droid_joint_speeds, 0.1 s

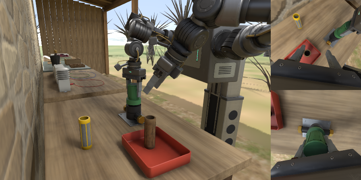R joints 109 -16 -106 78 -72 22 152, 474 100 132, 0 0 -100, 55 -84 0, 54. L joints 126 73 -111 132 -60 6 110, 461 326 220, 41 -39 -83, -69 -72 0, 70. Torso joints 714. Base. Camera 657 880 373, -23 -94 -27, -97 24 0

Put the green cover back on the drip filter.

[0.00, 0.00, 0.02, 0.00, -0.02, 0.00, 0.11, 0.60, 0.00, 0.00, 0.00, 0.00, 0.00, -0.01, 0.00, 0.36, 0.002, 0.000, 0.000, 0.00]
